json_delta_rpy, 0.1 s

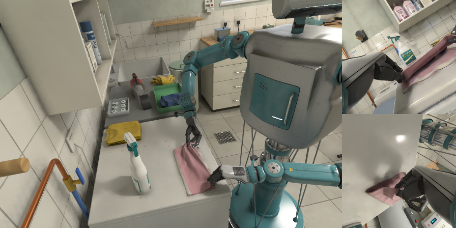R 428 -184 889, 80 47 -38, -59 50 -63, 0, tips 7 45 122, 20 41 122, 5 53 128. L 467 40 885, 51 -47 -72, -70 26 -66, 0, tips 18 -46 125, 23 -54 127, 5 -40 122. Base. Camera 821 461 1555, -38 -76 -53, -86 50 -10

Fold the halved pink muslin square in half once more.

{"right": {"position": {"x": -1.0, "y": -0.3, "z": 0.1}, "rotation": {"roll": -0.3, "pitch": -0.4, "yaw": -0.2}}, "left": {"position": {"x": -1.3, "y": 1.1, "z": -1.3}, "rotation": {"roll": -0.5, "pitch": -0.6, "yaw": 0.0}}}
